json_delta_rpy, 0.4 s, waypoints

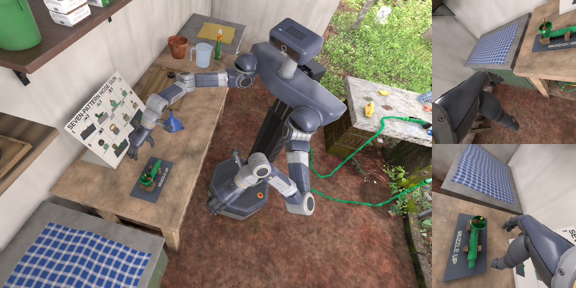R 686 -77 173, 1 0 -100, 95 30 1, 79, tips 15 0 125, 24 93 126, 6 94 126, -10 40 66, -21 39 59. L 490 276 173, 0 0 -100, -100 0 0, 96, tips 15 12 123, 21 -106 124, 4 -106 125, -13 -107 122, -28 -104 102. Base. Camera 749 499 982, -38 -47 -80, -86 50 11

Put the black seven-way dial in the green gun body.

{"right": {"position": {"x": -52.1, "y": -85.7, "z": 3.2}, "rotation": {"roll": -0.1, "pitch": 0.2, "yaw": -15.2}, "grip": 0.76, "thumb": {"thumb_x": 0.0, "thumb_y": 2.9, "thumb_z": 0.0}, "index": {"index_x": 0.0, "index_y": 0.7, "index_z": -0.2}, "middle": {"middle_x": 0.0, "middle_y": -3.7, "middle_z": 0.0}, "ring": {"ring_x": -0.1, "ring_y": 0.0, "ring_z": -0.4}, "little": {"little_x": 0.0, "little_y": 0.0, "little_z": 1.0}}, "left": {"position": {"x": 0.3, "y": 0.5, "z": -0.3}, "rotation": {"roll": 0.0, "pitch": -0.1, "yaw": 0.0}}, "base": {"forward": 0.3, "left": 0.1, "turn_left": 0.0}}
